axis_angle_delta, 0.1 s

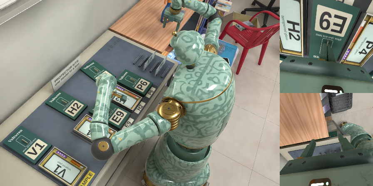R 421 -397 973, 0 0 -100, -100 -2 0, 75. L 437 276 868, 0 -1 -100, -2 100 -1, 1. Base. Camera 37 846 1898, 24 -58 -78, -86 -50 11

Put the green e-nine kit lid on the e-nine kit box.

right position: 0.0 0.0 0.0
left position: 0.0 0.0 -0.7; gripper: 0.0
base: 0.0 0.0 0.0
